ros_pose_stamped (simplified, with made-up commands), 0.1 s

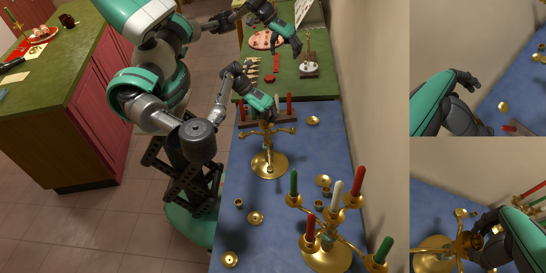R 411 -73 283, 0 1 -100, 94 -34 -1, 23, tips 15 28 124, 24 66 125, 6 66 125, -10 42 56, -22 42 51. L 479 167 399, 1 1 -100, -94 35 0, 73, tips 14 -3 124, 24 -91 126, 6 -91 125, -10 -40 66, -22 -39 59. Base. Camera 504 -861 1022, -29 65 -70, 96 20 -22
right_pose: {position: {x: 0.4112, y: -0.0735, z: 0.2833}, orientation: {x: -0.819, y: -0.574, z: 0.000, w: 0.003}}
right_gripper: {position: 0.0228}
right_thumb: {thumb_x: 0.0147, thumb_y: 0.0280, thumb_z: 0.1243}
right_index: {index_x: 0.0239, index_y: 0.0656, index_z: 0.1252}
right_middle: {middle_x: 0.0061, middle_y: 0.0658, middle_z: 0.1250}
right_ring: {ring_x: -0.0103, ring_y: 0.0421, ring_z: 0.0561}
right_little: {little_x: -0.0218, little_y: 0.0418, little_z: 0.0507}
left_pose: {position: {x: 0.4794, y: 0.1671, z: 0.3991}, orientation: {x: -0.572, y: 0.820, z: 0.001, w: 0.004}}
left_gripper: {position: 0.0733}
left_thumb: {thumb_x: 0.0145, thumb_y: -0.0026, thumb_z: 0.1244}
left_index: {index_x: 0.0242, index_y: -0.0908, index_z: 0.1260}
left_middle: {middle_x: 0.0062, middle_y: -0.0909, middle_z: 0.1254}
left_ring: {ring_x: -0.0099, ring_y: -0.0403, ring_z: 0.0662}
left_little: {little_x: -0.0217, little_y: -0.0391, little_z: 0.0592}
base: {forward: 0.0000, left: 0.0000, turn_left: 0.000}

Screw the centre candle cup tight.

right_pose: {position: {x: 0.4113, y: -0.0747, z: 0.2833}, orientation: {x: -0.819, y: -0.574, z: 0.003, w: 0.000}}
right_gripper: {position: 0.0080}
right_thumb: {thumb_x: 0.0170, thumb_y: 0.0408, thumb_z: 0.1203}
right_index: {index_x: 0.0227, index_y: 0.0593, index_z: 0.1238}
right_middle: {middle_x: 0.0060, middle_y: 0.0600, middle_z: 0.1235}
right_ring: {ring_x: -0.0106, ring_y: 0.0424, ring_z: 0.0559}
right_little: {little_x: -0.0214, little_y: 0.0418, little_z: 0.0507}
left_pose: {position: {x: 0.4790, y: 0.1662, z: 0.3993}, orientation: {x: -0.572, y: 0.820, z: 0.001, w: 0.004}}
left_thumb: {thumb_x: 0.0146, thumb_y: -0.0019, thumb_z: 0.1244}
left_index: {index_x: 0.0242, index_y: -0.0915, index_z: 0.1259}
left_middle: {middle_x: 0.0061, middle_y: -0.0907, middle_z: 0.1254}
left_ring: {ring_x: -0.0099, ring_y: -0.0405, ring_z: 0.0660}
left_little: {little_x: -0.0215, little_y: -0.0391, little_z: 0.0593}
